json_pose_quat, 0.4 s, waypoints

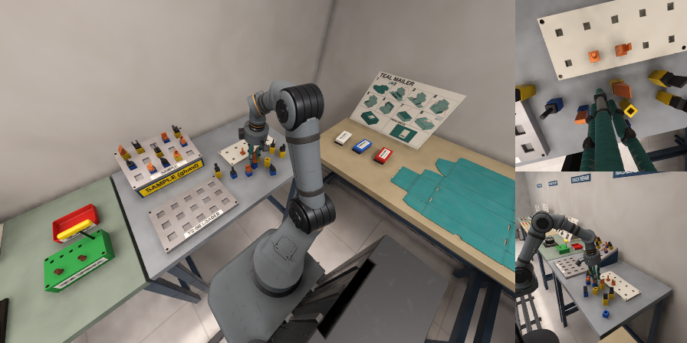R 481 -248 60, 15 0 -99, 50 -86 8, 26. Base. Camera 0 119 652, 51 -42 -75, -64 -77 0
{"arm": {"position": [0.481, -0.248, 0.060], "rotation": [0.019, 0.962, 0.262, 0.074], "gripper": 0.026}, "base": [0.000, 0.000, 0.000]}

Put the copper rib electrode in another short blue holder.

{"arm": {"position": [0.481, -0.247, 0.050], "gripper": 0.017}}
